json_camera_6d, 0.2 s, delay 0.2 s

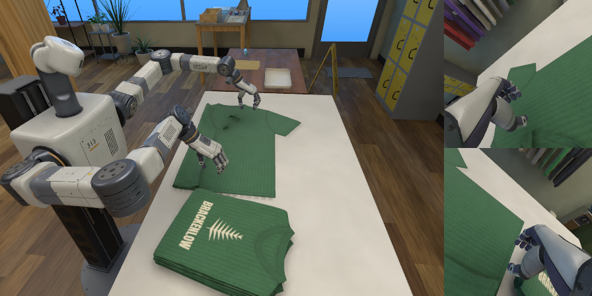R -35 64 929, 4 80 60, 99 6 -14, 44, tips 15 17 124, 21 76 125, 4 76 125, -12 76 122, -27 79 109. L 128 -201 1271, 3 80 60, -99 -4 10, 43, tips 15 -18 124, 21 -76 125, 4 -76 125, -13 -76 122, -27 -78 109. Base. Camera 711, -3 -80 -60
{"right": {"position": [-0.035, 0.064, 0.929], "rotation": [0.144, -0.600, 0.787, 0.989, 0.056, -0.138], "gripper": 0.044, "thumb": [0.015, 0.017, 0.124], "index": [0.021, 0.076, 0.125], "middle": [0.004, 0.076, 0.125], "ring": [-0.012, 0.076, 0.122], "little": [-0.027, 0.079, 0.109]}, "left": {"position": [0.128, -0.201, 1.271], "rotation": [-0.107, 0.602, -0.791, -0.994, -0.039, 0.104], "gripper": 0.043, "thumb": [0.015, -0.018, 0.124], "index": [0.021, -0.076, 0.125], "middle": [0.004, -0.076, 0.125], "ring": [-0.013, -0.076, 0.122], "little": [-0.027, -0.078, 0.109]}, "base": [0.000, 0.000, 0.000]}

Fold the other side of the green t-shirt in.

{"right": {"position": [-0.035, 0.064, 0.929], "rotation": [0.144, -0.600, 0.787, 0.989, 0.056, -0.138], "gripper": 0.043, "thumb": [0.015, 0.017, 0.124], "index": [0.021, 0.076, 0.125], "middle": [0.004, 0.075, 0.125], "ring": [-0.012, 0.076, 0.122], "little": [-0.027, 0.079, 0.109]}, "left": {"position": [0.128, -0.201, 1.271], "rotation": [-0.107, 0.602, -0.791, -0.994, -0.039, 0.104], "gripper": 0.044, "thumb": [0.015, -0.017, 0.124], "index": [0.021, -0.075, 0.125], "middle": [0.004, -0.076, 0.125], "ring": [-0.013, -0.076, 0.122], "little": [-0.027, -0.078, 0.109]}, "base": [-0.004, 0.034, -0.115]}
